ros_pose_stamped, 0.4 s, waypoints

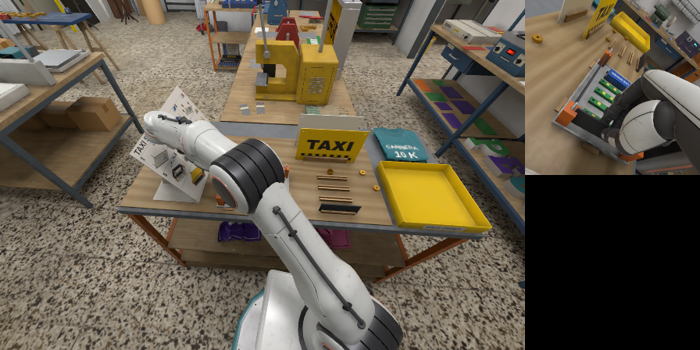R 473 424 81, 0 -7 -100, 12 -99 7, 0, tips 22 56 176, 35 75 179, 9 76 178, -14 60 80, -31 59 72. Base. Head 11 51. Camera 16 174 708, 62 12 -78, 20 -98 0
pose: {position: {x: 0.4734, y: 0.4238, z: 0.0806}, orientation: {x: 0.998, y: 0.058, z: -0.002, w: 0.033}}
gripper: {position: 0.0000}
thumb: {thumb_x: 0.0217, thumb_y: 0.0560, thumb_z: 0.1761}
index: {index_x: 0.0350, index_y: 0.0750, index_z: 0.1786}
middle: {middle_x: 0.0091, middle_y: 0.0760, middle_z: 0.1775}
ring: {ring_x: -0.0141, ring_y: 0.0605, ring_z: 0.0798}
little: {little_x: -0.0311, little_y: 0.0593, little_z: 0.0721}
base: {forward: 0.0000, left: 0.0000, turn_left: 0.000}
head: {pan: 0.200, tilt: 0.887}

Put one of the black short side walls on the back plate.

pose: {position: {x: 0.4734, y: 0.4238, z: 0.0666}, orientation: {x: 0.998, y: 0.058, z: -0.006, w: 0.032}}
gripper: {position: 0.0003}
thumb: {thumb_x: 0.0243, thumb_y: 0.0786, thumb_z: 0.1675}
index: {index_x: 0.0307, index_y: 0.0632, index_z: 0.1733}
middle: {middle_x: 0.0079, middle_y: 0.0659, middle_z: 0.1724}
ring: {ring_x: -0.0143, ring_y: 0.0608, ring_z: 0.0797}
little: {little_x: -0.0305, little_y: 0.0593, little_z: 0.0720}
base: {forward: 0.0000, left: 0.0005, turn_left: 0.000}
head: {pan: 0.189, tilt: 0.887}
